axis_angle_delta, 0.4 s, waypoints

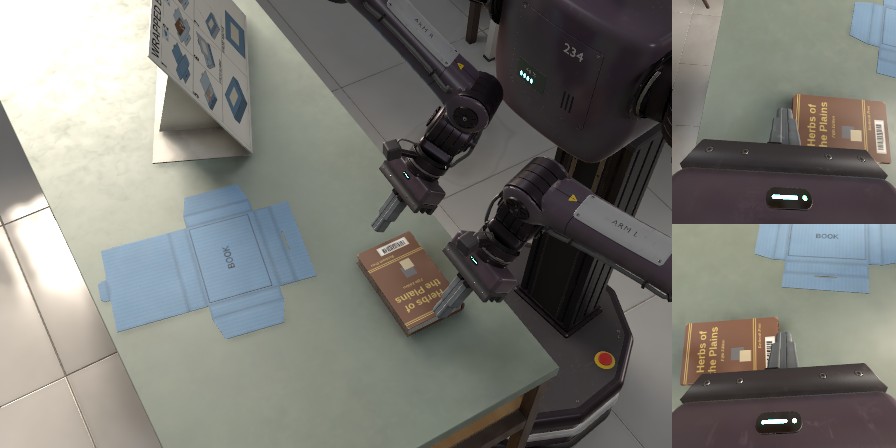R 415 -72 66, 61 -9 -79, -15 -99 0, 0. L 447 122 67, 61 -9 -79, -15 -99 0, 0. Base. Camera 1006 610 1213, -36 -50 -79, -79 61 -2

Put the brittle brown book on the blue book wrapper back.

right position: -0.3 -0.2 -4.4; rotation: -0.09 0.13 -0.99 0.5
left position: -0.3 -0.2 -4.4; rotation: -0.84 0.19 -0.51 0.2; gripper: 0.0
base: 0.0 0.0 0.0
